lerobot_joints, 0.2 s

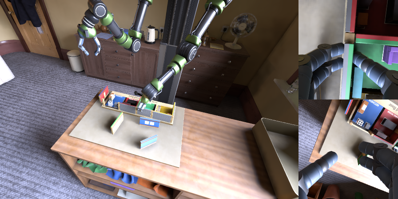R joints 21 17 124 -22 -105 -158, 490 -423 453, 0 0 -100, -56 83 0, 30, tips 0 -24 146, 12 23 146, -12 23 147. L joints -29 32 36 30 -95 19, 488 -108 100, 6 -29 -95, -100 -1 -6, 7, tips 0 13 145, 12 -12 146, -12 -11 146. Torso joints 820. Base. Camera 1152 88 825, -72 -15 -68, -28 96 8
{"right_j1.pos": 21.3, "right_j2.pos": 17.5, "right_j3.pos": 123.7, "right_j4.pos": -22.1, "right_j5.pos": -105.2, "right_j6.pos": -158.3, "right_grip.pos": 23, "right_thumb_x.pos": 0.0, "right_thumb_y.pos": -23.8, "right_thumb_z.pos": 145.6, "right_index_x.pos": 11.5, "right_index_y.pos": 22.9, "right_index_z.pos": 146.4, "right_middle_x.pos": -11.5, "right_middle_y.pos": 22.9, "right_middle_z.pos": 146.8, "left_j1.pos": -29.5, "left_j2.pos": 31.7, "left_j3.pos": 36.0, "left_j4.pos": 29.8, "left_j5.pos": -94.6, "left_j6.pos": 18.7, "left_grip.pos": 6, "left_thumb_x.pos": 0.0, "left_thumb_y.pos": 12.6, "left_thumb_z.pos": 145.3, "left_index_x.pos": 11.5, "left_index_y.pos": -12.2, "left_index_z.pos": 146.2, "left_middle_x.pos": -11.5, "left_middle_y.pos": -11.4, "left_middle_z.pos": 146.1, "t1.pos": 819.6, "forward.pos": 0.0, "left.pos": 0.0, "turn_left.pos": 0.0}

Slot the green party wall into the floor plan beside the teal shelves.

{"right_j1.pos": 21.3, "right_j2.pos": 17.5, "right_j3.pos": 123.7, "right_j4.pos": -22.1, "right_j5.pos": -105.1, "right_j6.pos": -158.3, "right_grip.pos": 23, "right_thumb_x.pos": 0.0, "right_thumb_y.pos": -23.7, "right_thumb_z.pos": 145.6, "right_index_x.pos": 11.5, "right_index_y.pos": 23.4, "right_index_z.pos": 146.4, "right_middle_x.pos": -11.5, "right_middle_y.pos": 22.5, "right_middle_z.pos": 146.7, "left_j1.pos": -29.6, "left_j2.pos": 33.5, "left_j3.pos": 31.5, "left_j4.pos": 29.7, "left_j5.pos": -92.2, "left_j6.pos": 17.4, "left_grip.pos": 0, "left_thumb_x.pos": 0.0, "left_thumb_y.pos": 3.1, "left_thumb_z.pos": 141.8, "left_index_x.pos": 11.5, "left_index_y.pos": -4.5, "left_index_z.pos": 143.4, "left_middle_x.pos": -11.5, "left_middle_y.pos": -3.2, "left_middle_z.pos": 143.5, "t1.pos": 819.6, "forward.pos": 0.0, "left.pos": 0.0, "turn_left.pos": 0.0}
